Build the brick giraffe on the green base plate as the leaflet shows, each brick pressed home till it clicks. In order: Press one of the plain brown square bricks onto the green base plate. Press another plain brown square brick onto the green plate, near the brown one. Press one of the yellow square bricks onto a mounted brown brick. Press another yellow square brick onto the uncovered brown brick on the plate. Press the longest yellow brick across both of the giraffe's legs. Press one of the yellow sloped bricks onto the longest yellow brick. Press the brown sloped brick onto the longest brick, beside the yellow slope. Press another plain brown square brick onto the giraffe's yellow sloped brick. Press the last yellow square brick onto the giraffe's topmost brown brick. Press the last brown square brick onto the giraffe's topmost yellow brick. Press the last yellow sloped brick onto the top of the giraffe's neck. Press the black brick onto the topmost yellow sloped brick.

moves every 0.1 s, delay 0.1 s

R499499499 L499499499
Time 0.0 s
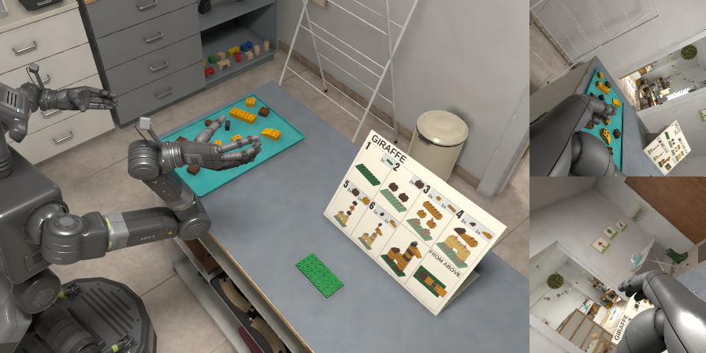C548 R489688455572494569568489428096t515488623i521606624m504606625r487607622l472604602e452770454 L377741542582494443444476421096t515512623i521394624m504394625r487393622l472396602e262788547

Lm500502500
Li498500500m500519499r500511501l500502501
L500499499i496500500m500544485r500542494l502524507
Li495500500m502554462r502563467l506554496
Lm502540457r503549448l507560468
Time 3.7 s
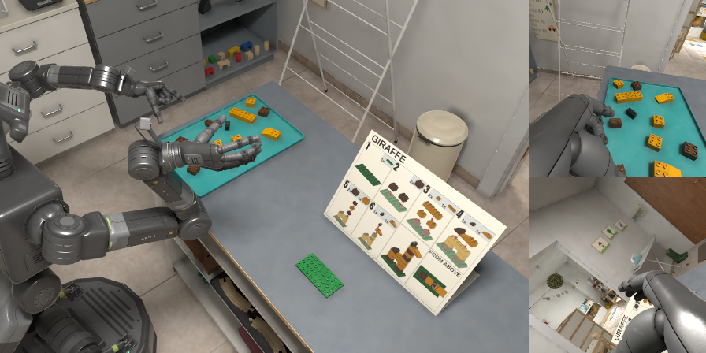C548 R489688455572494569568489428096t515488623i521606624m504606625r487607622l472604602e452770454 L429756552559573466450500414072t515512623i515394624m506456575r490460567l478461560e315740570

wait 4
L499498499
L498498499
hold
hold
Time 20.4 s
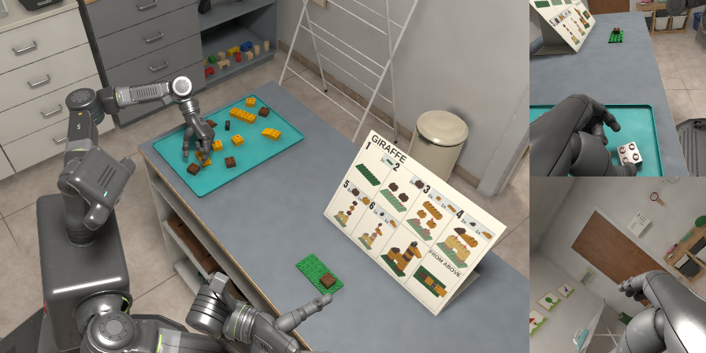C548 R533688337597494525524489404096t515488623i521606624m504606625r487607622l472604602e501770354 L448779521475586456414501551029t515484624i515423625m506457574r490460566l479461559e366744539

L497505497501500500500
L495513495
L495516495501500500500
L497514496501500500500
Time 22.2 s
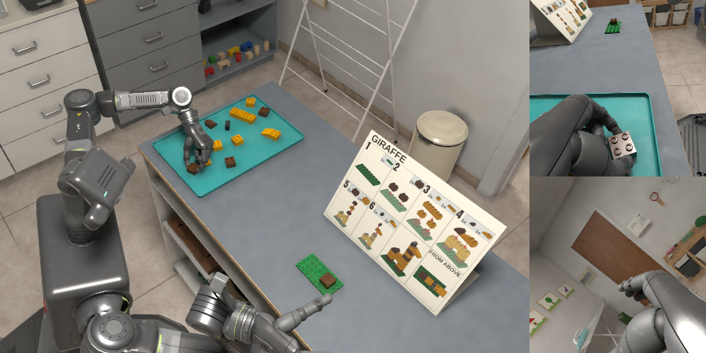C548 R533688337597494525524489404096t515488623i521606624m504606625r487607622l472604602e501770354 L447787520474587457414500551015t515474624i516432625m506457571r490460563l479461556e364744539

L521479478500491500500m500500497l500500498
L532485466500487500500m500500497r500500497l500500498
L538491460500485500500e518501504
L540493458500484500500i501513496m500500497r500499497l500499498
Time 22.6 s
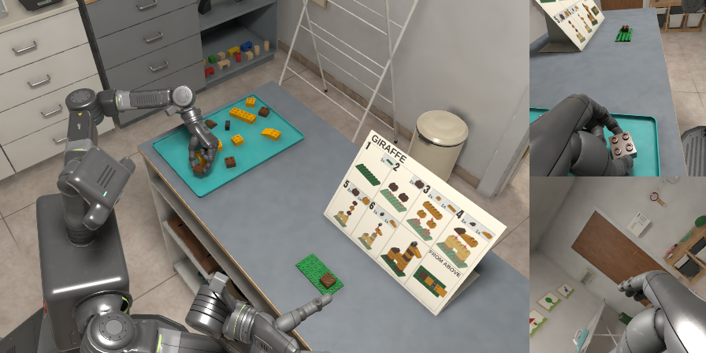C548 R533688337597494525524489404096t515488623i521606624m504606625r487607622l472604602e501770354 L457781510480587454408499538014t515474624i516432625m506457567r491460559l479460554e369744540

L540494458500484499500
L539496458500484499500
L539496458500484500500t502487497m500499498r499499499l500499499
L540497458500484500500
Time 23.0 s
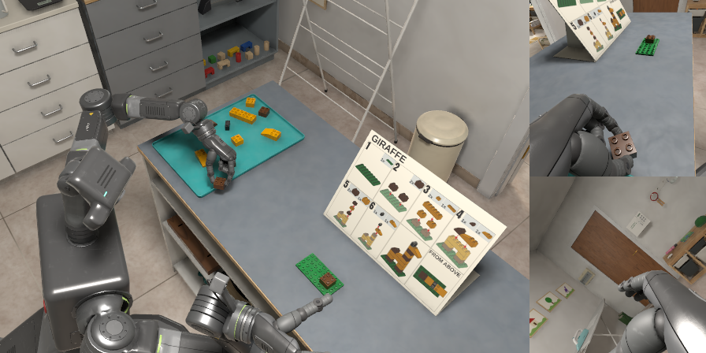C548 R533688337597494525524489404096t515488623i521606624m504606625r487607622l472604602e501770354 L474779493491587451401500517015t515474624i515433625m506456565r491459557l479460552e382746541

L540497458500484500500e545499499
L539498458500484499500m500499499r500499499l500499499
L539498458500484499500
L539498458500483500500
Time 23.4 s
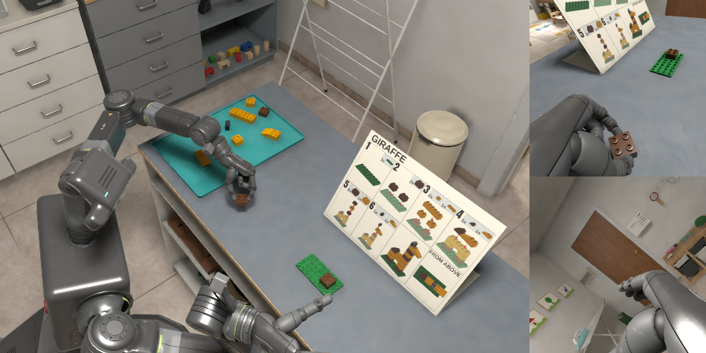C548 R534688337597494525524489404096t515488623i521606624m504606625r487607622l472604602e501770354 L491779476502587450400499495015t516474624i515433625m506455563r490458556l478458551e402746540

L540499458500483500500
L540500458500483500500
L539501459500484500500e558500470
L539501459500484500500e557499464
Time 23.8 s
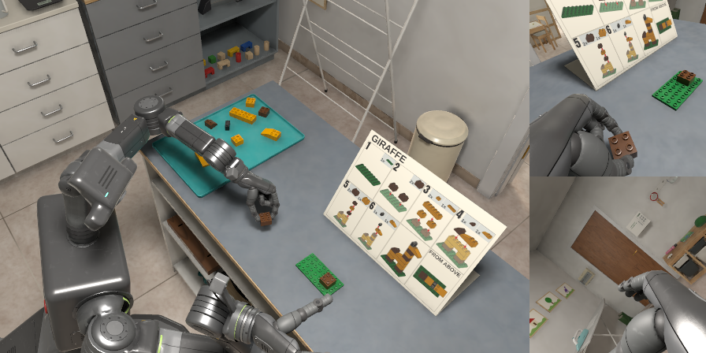C548 R534688337597494525524489404096t515488623i521606624m504606625r487607622l472604602e501770354 L508778458513587452404499473015t516474624i515433625m506455563r490457556l478458551e426746530

L540502458500483499500e556500458
L539504459500483499500
L538505460500484500500
L535507463500485500500
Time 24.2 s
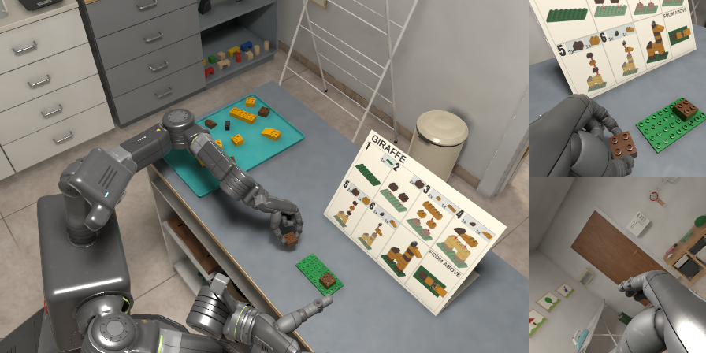C548 R534688337597494525524490404096t515488623i521606624m504606625r487607622l472604602e501770354 L526780441524587456412499452015t516474624i515433625m506455563r490457556l478458551e448747512

L526509472500488500500e528502459
L516510483500492500500
L507506493500496499500
hold
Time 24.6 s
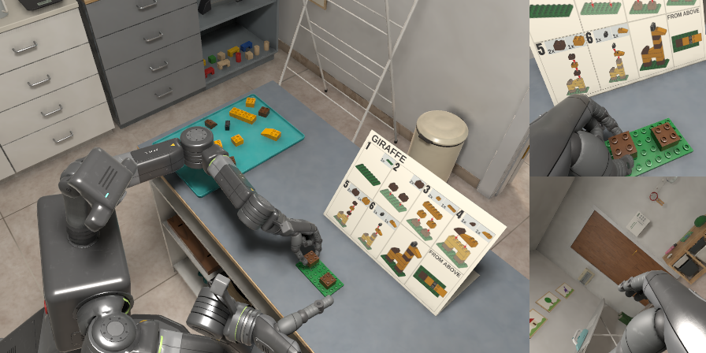C548 R534688336597494525524490404096t515488623i521606624m504606625r487607622l472604602e501770354 L536784431529587460420499439015t516474624i515433625m506455563r490457556l478458551e456748499

hold
hold
Lt500486497
hold
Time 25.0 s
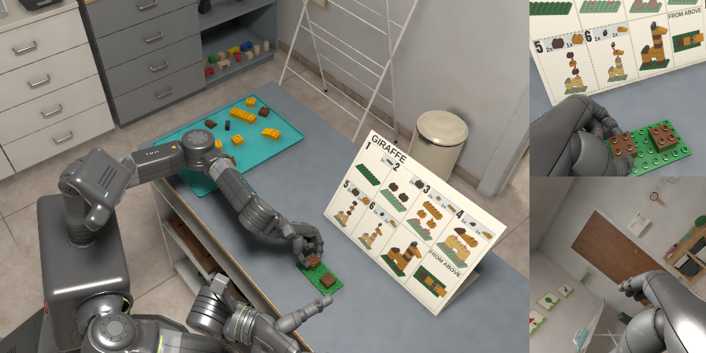C548 R534688337597494525524490404096t515488623i521606624m504606625r487607622l472604602e501770354 L536784431530587460421500439015t516474624i515433625m506455563r490457556l478458551e456748499

hold
L498499502
hold
hold
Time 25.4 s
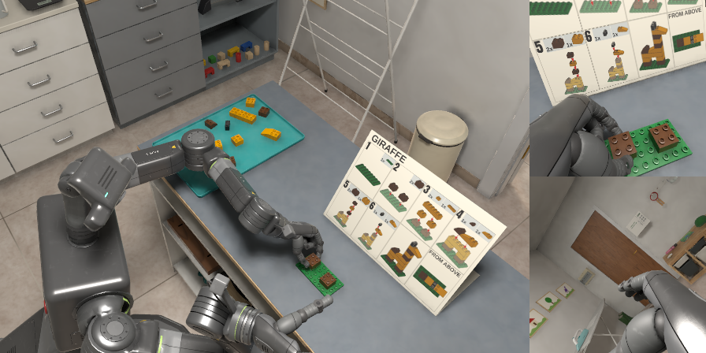C548 R534688337597494525524489404096t515488623i521606624m504606625r487607622l472604602e501770354 L536784431530587460421500439015t515474624i515433625m506455563r490457556l478458551e456748500

hold
L499500499500499501500
L499501498499499501500
L499502498
L498502500
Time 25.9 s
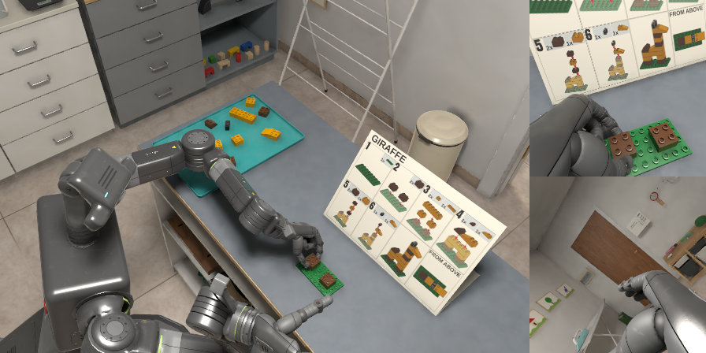C548 R534688337597494525524490404096t515488623i521606624m504606625r487607622l472604602e501770354 L536785430530587460421498438015t515474624i515433625m506455563r490457556l478458551e456749499

L498502501
L499502501
L499503500
L499503500
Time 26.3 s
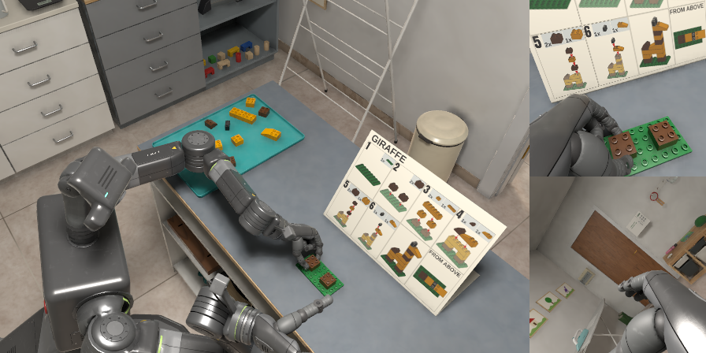C548 R534688337597494525524489404096t515488623i521606624m504606625r487607622l472604602e501770354 L536786430530587460421498438015t515474624i515433625m506455563r490457556l478458551e456750499

hold
hold
L499503501t502479494i503519494m500500501l500501501
L499505501t503473491i504525491
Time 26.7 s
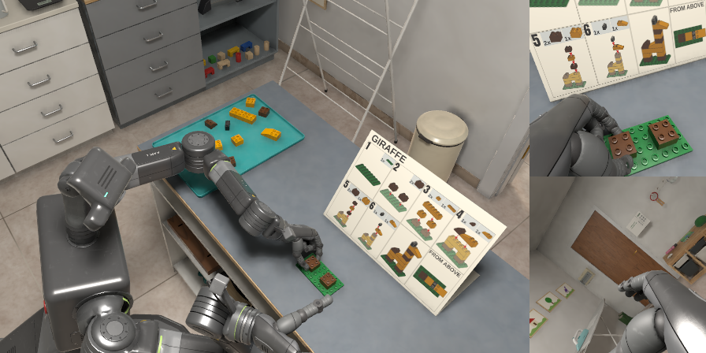C548 R534688337597494525524489404096t515488623i521606624m504606625r487607622l472604602e501770354 L536787430530587460421498438015t515474624i515433625m506455563r490457556l478458551e456750499

L499506501
L499508500t502472490i503526491m500500499l501500500
L499509500
L499510500
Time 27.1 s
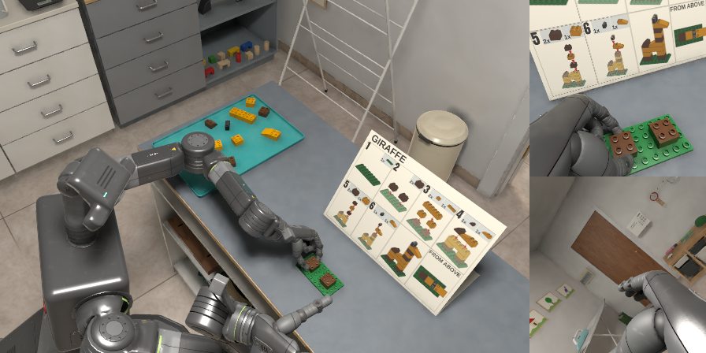C548 R533688337597494525524489404096t515488623i521606624m504606625r487607622l472604602e501770354 L536788430530586460421499438014t516473624i516433625m506455563r490457556l478459551e456751499

hold
hold
L500507500
L499505500
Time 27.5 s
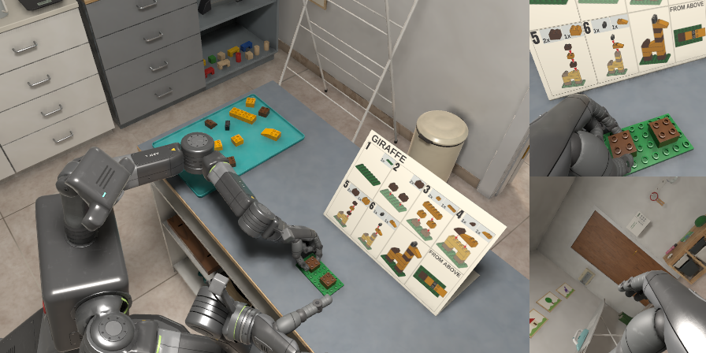C548 R533688337597494525524489404096t515488623i521606624m504606625r487607622l472604602e501770354 L536788430531586459421499439014t516473624i516433625m506455562r490457556l478459551e456751499

L499505500
hold
hold
L499502500t501479494i502520494
L499499500t501493498i501507498
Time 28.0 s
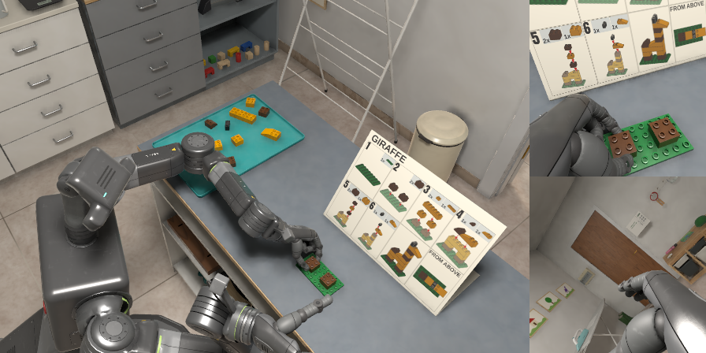C548 R534688337597494525524489404096t515488623i521606624m504606625r487607622l472604602e501770354 L536788430530586460421499439014t516473624i515433625m506455562r490457556l478459551e456751499

L499499500t500501500i501500500
L499499501t501501500i501499500
Lt500501500i500498500
Lt500502500i500498500
Lt500506500i500494500m500501502r500501501l500501501
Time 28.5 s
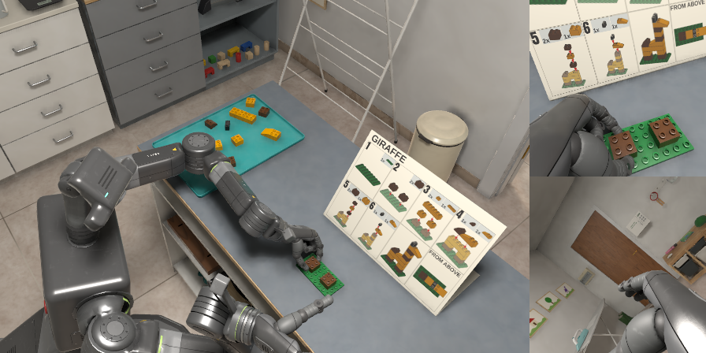C548 R534688337597494525524490404096t515488623i521606624m504606625r487607622l472604602e501770354 L536788430530587460421498438018t516476624i516430625m506455562r490457556l478459551e456751499

Lt499508500i499493500m500501506r500503503l501502503
Li499495500r500502506l500502505
L499495501m500500506
L497483502500499500500t500501500m500500506r500500503l500500502e501489501
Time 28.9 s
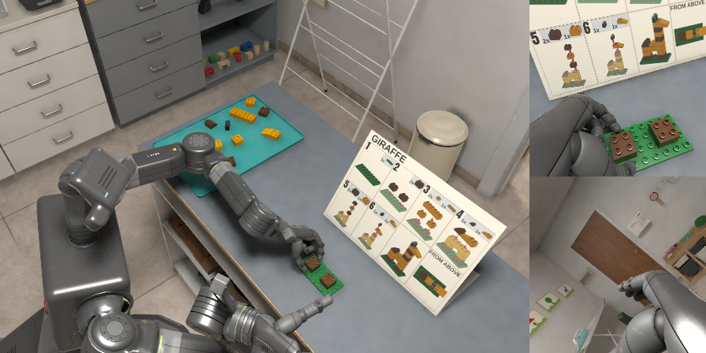C548 R534688337597494525524489404096t515488623i521606624m504606625r487607622l472604602e501770354 L536787431530587460421498438029t515484624i515423625m506456569r490460561l478461556e456751499

L493474509500497500500m500501505r500500502l501500502e499484506
L482475524500492499500r500500502e491487518
L472482539499487499500r500500502e482493528
L467488547499485499500m500500501r500500502l500500502e477496533
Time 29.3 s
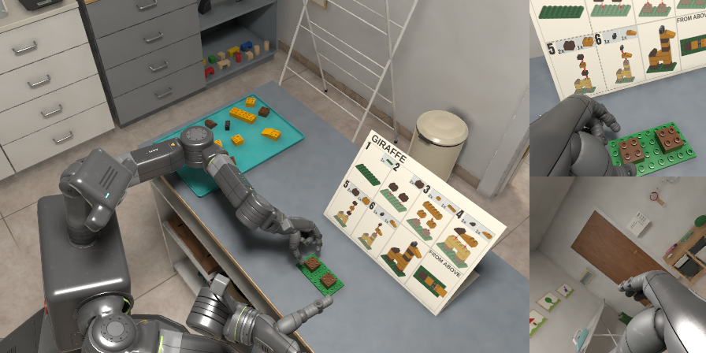C548 R534688336597494525524490404096t515488623i521606624m504606625r487607622l472604602e501769354 L532779437533586462426499432029t515484624i515423625m506457574r490460564l479461558e452746506

L466491548499485499500r500500502e475497532
L467494548500486500500e473499531
L467494548500486500500e471499530
L466496548500485499500e469500529
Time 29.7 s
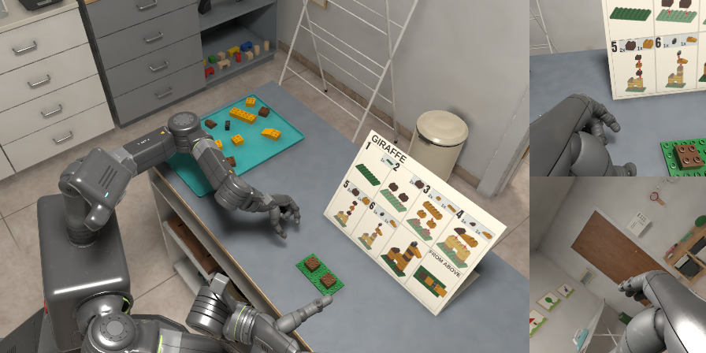C548 R534688337597494525524489404096t515488623i521606624m504606625r487607622l472604602e501770354 L519776457541586469442499419029t515484624i515423625m506457574r490460566l478461559e441745519

L466496548500485499500e468500527
L466496548500485499500e466499526
L466498548499485500500e464500524
L466498548500485500500e462500523
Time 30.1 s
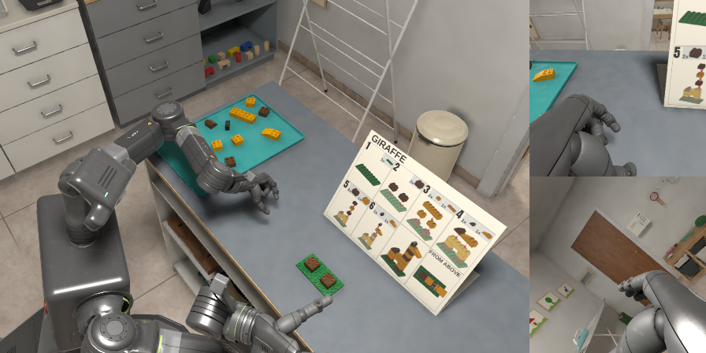C548 R534688337597494525524489404096t515488623i521606624m504606625r487607622l472604602e501770354 L505775476549585478460499408029t515484624i515423625m506457574r490460566l479461559e427745530

L466498548500485499500e460499520
L467498547500485499500
L467498546500486499500
L467499547500486500500
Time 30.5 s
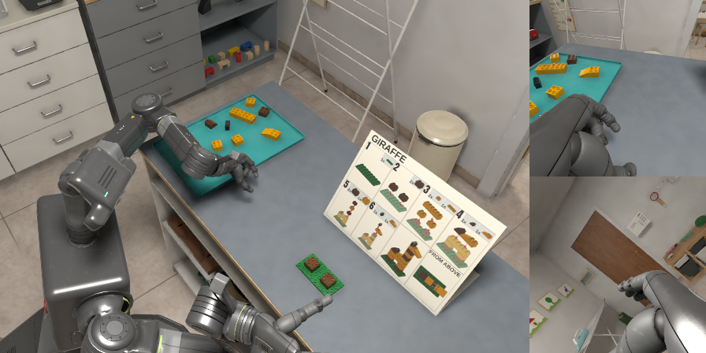C548 R533688337597494525524489404096t515488623i521606624m504606625r487607622l472604602e501770354 L492774496553584488480499402029t515484624i515423625m506457574r490460566l479461559e409745537

L467500547500485499500
L467500547501485499500e456497508
L467501546501485499500e455496506
L468501546500485499500e456497503
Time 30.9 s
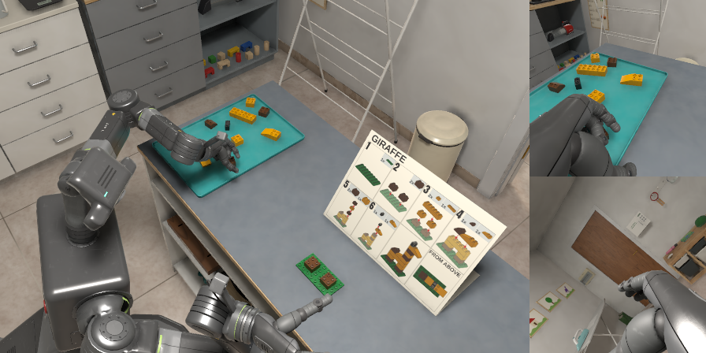C548 R533688337597494525524489404096t515488623i521606624m504606625r487607622l472604602e501770354 L477774519556583502503500400029t515484624i515423625m506457574r490460566l479461559e390744541

L468502546500485499500e457498500
L468504547501485500500
L470506543501486500500
L476509534501489499500
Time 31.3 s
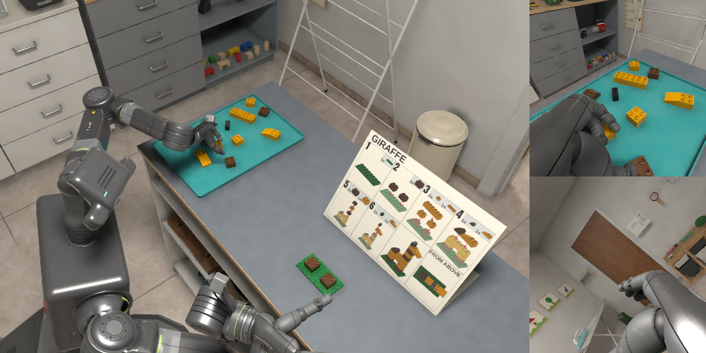C548 R533688337597494525524489404096t515488623i521606624m504606625r487607622l472604602e501770354 L465776536555582512522500402029t515484624i515423625m506457574r490460566l479461559e373743541

L483509523501492499500
L491505512
L497501503500498500500
hold
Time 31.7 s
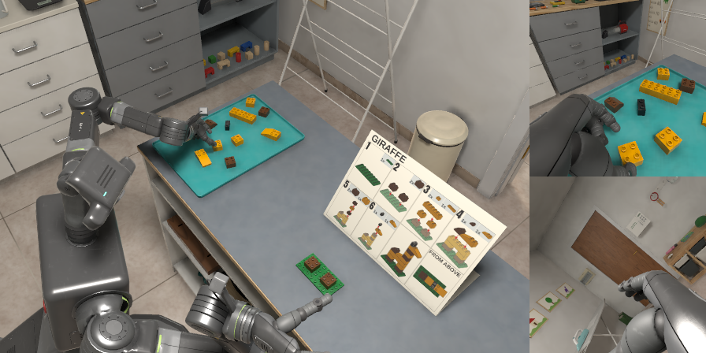C548 R533688337597494525524489404096t515488623i521606624m504606625r487607622l472604602e501770354 L459779545555582518531500405029t515484624i515423625m506457574r490460566l479461559e368743540

hold
hold
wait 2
L500498497
hold
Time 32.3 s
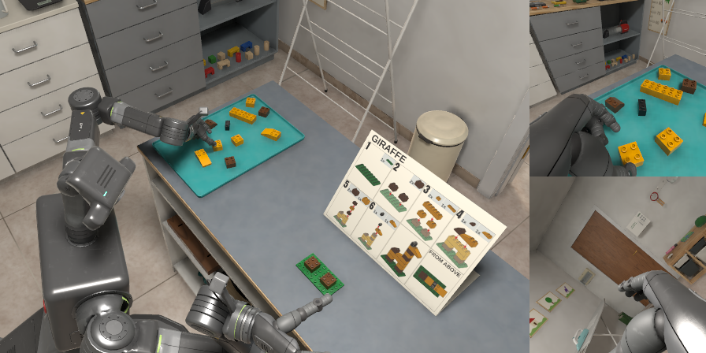C548 R533688337597494525524489404096t515488623i521606624m504606625r487607622l472604602e501770354 L459779545554582518532500405029t515484624i515423625m506457574r490460566l479461559e368743540

hold
L500499499
hold
hold
L503504500
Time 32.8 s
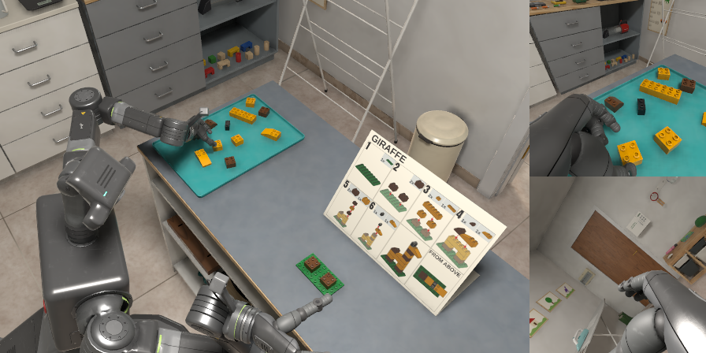C548 R533688337597494525524489404096t515488623i521606624m504606625r487607622l472604602e501770354 L460779544554582518531500405029t515484624i515423625m506457574r490460566l479461559e369743540

L507511502
L508516502
L506516502
L502512500
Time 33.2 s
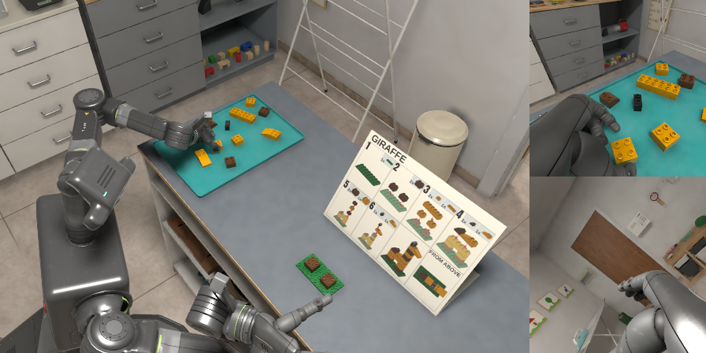C548 R534688337597494525524489404096t515488623i521606624m504606625r487607622l472604602e501770354 L463785546554582518531500405029t515484624i515423625m506457574r490460566l479461559e372745540

L500510499
L499506499
hold
hold
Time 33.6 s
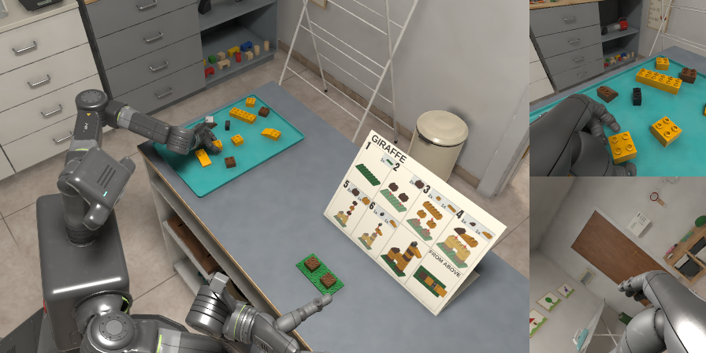C548 R533688337597494525524489404096t515488623i521606624m504606625r487607622l472604602e501770354 L463788546554582518531500405029t515484624i515423625m506457574r490460566l479461559e372745540

hold
Lt500496500i500503500
Lt500491500i500509500
Lt500488500i500511500
Lt500498500i500502500
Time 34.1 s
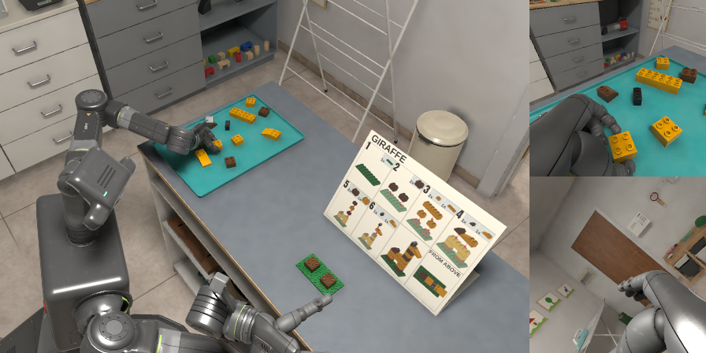C548 R533688337597494525524489404096t515488623i521606624m504606625r487607622l472604602e501770354 L463788546554582518531500405017t515476624i515431625m506457574r490460566l479461559e372745540

Lt500494499i501506499m500500498r500500498l500500499
Lt501489497i502511497m500500497r500500497l501500497
L500495499500501500500t501487497i502512497m500500497r500500497
L501484497500502500500t501486497i501513497m500500497r500500497l501499497
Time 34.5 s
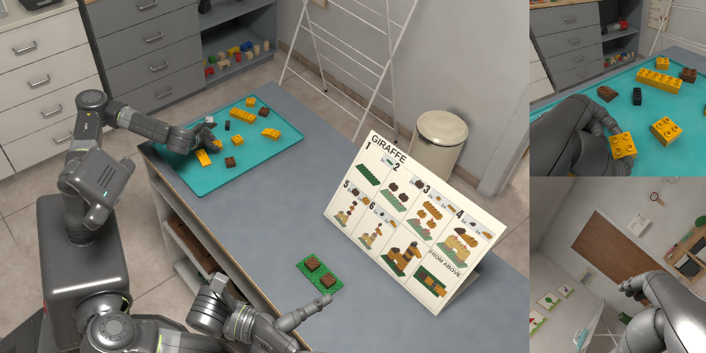C548 R533688337597494525524489404096t515488623i521606624m504606625r487607622l472604602e501770354 L463788546554582518531500405015t515474624i516432625m507457572r490460563l479461557e372745540

L505474491500504500500t501487497m500500497r500500497
L514472477500507500500m500500497r500500497l500500498
L523476464500511500500m500500497r500500497l500500498e528497503
L528482456501513500500
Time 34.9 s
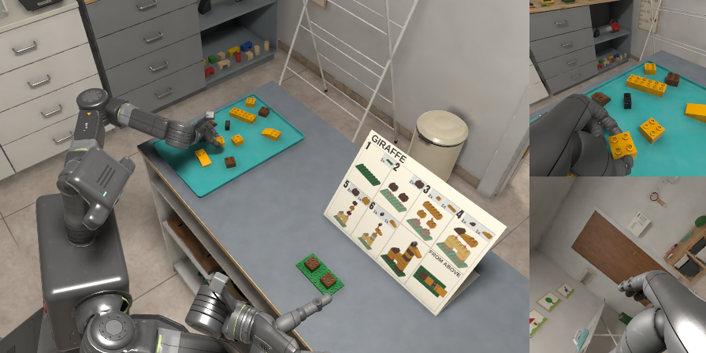C548 R533688337597494525524489404096t515488623i521606624m504606625r487607622l472604602e501770354 L468778537556582512522500402014t515474624i515432625m507457568r490460560l479460554e377744541

L529487454501513500500m500500497r500499498l500499498
L529491453500512500500
L529492454500512500500m500500497r500499498l500499498
L529493454500513499500e542498494
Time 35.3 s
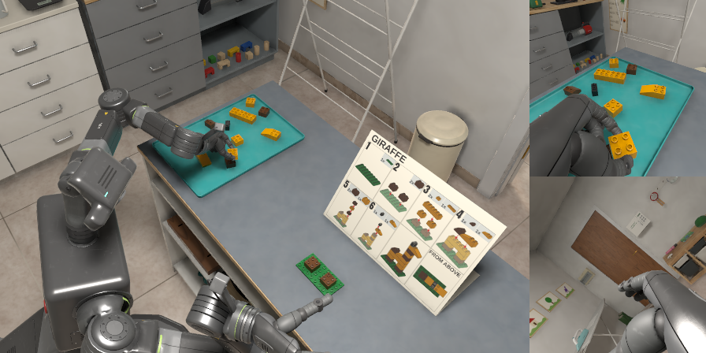C548 R534688337597494525524489404096t515488623i521606624m504606625r487607622l472604602e501770354 L481774518557582503504501400014t515474624i515432625m507457565r490459557l478459552e395745541

L529495454500513499500
L529496453499513500500m500499499r499499499l500499499
L530497453499513500500
L530497454500513500500e542499484
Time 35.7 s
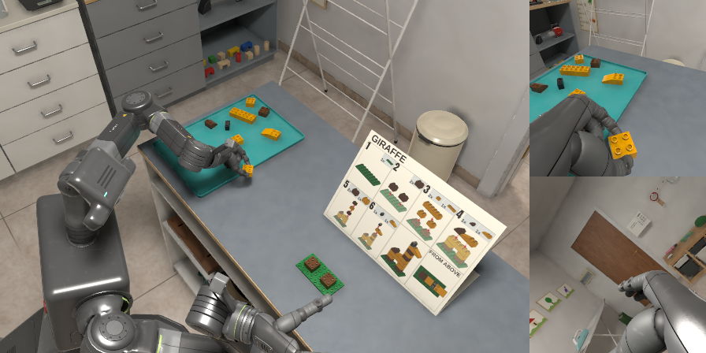C548 R534688337597494525524489404096t515488623i521606624m504606625r487607622l472604602e501770354 L493773499557582492486500401015t515474624i515432625m507456563r490458556l478458551e413745536

L530497453500513500500e541498482
L529497454500512500500e539498480
L529498454500512499500e536500479
L529499455500513499500e534500477
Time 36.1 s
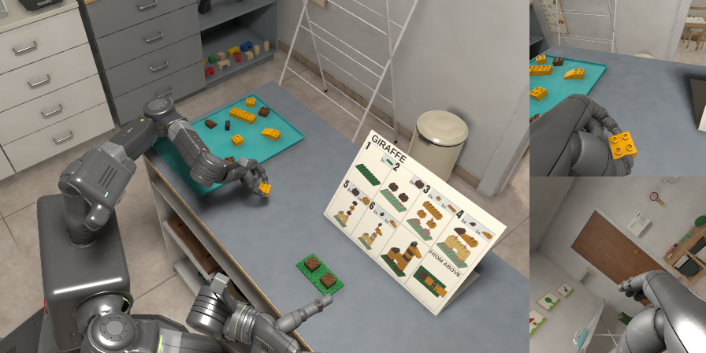C548 R534688337597494525524489404096t515488623i521606624m504606625r487607622l472604602e501770354 L506772479554582482468500405015t515474624i515432625m507456563r490458556l478458551e429744528

L530500454500513500500e533501476
L530500455500513500500e531501474
L530500454500513499500e529501473
L529501454499512499500e527501472
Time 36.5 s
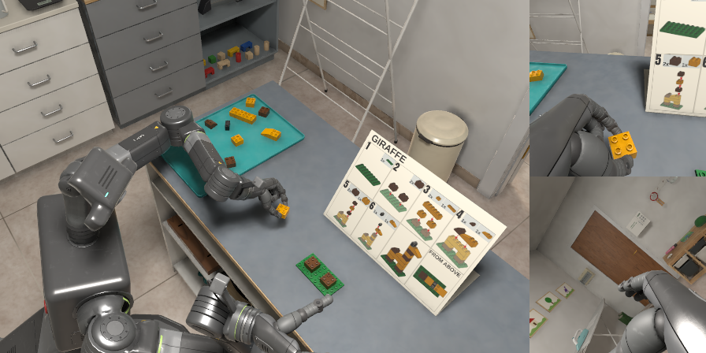C548 R534688337597494525524489404096t515488623i521606624m504606625r487607622l472604602e501770354 L519773460550582473451500413015t515474624i515432625m507456563r490458556l478458551e442744518

L529502454499512500500e526501471
L530502455500513500500e525501469
L529502455500513499500e523502469
L529503455500512499500e521503467
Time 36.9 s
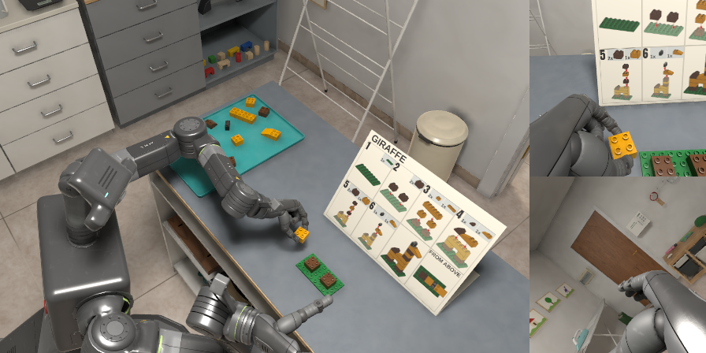C548 R534688337597494525524490404096t515488623i521606624m504606625r487607622l472604602e501770354 L532774440544582464436500423015t515474624i515432625m507456563r490458556l478458551e453744505

L529505456499512499500e519503466
L528507457499512500500
L525508462500511500500
L519509472500509499500
